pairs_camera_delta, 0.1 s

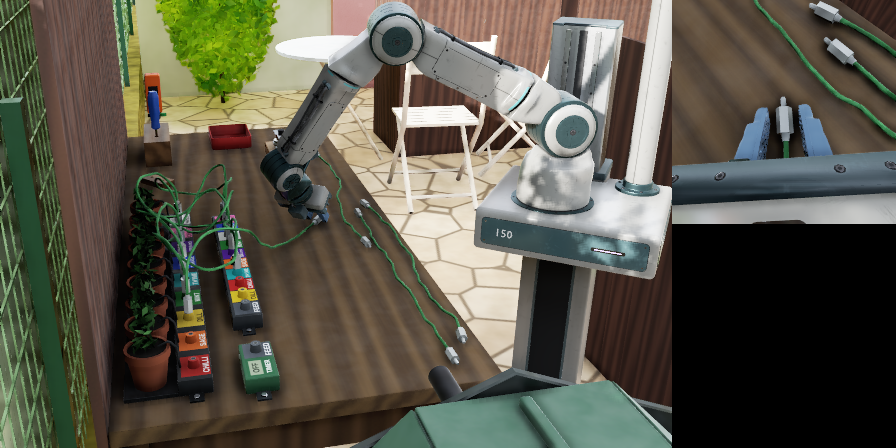R -44 -20 1770, 29 40 87, 91 16 -38, 29. Base. Camera 699, 0 -92 -39

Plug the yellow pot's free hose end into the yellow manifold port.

position x=+0 y=+5 z=+3 rotation rx=+0.0 ry=-0.1 rz=+0.0 | base forward=+0 left=+0 turn_left=+0.0
